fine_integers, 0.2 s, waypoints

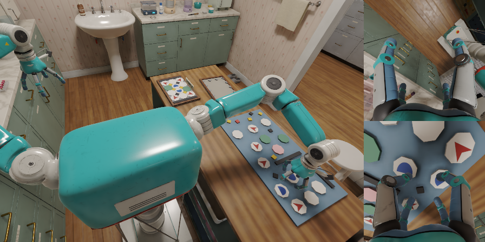R -238 -599 73, 1 0 -100, 18 98 0, 66, tips 0 -40 123, 39 0 123, 0 39 123, -39 0 123. L 498 282 274, 0 0 -100, 0 -100 0, 126, tips 0 73 123, 73 0 123, 0 -73 123, -73 0 123. Base. Camera -327 10 768, 60 -32 -74, -41 -91 6
-23827,-59880,7331,2877,31228,48,6554,0,-3967,12322,3937,0,12345,0,3926,12289,-3938,0,12345,49818,28232,27375,31414,-1,-35,12610,0,7270,12313,7279,0,12309,0,-7277,12310,-7278,0,12309,0,0,0

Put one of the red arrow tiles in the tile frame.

-31908,-58036,6922,3196,31376,44,6501,0,-3931,12330,3960,0,12367,0,3965,12365,-3961,0,12367,49838,28259,27390,31413,-1,-11,12610,0,7273,12311,7281,0,12308,0,-7278,12309,-7280,0,12308,-52,-1,2
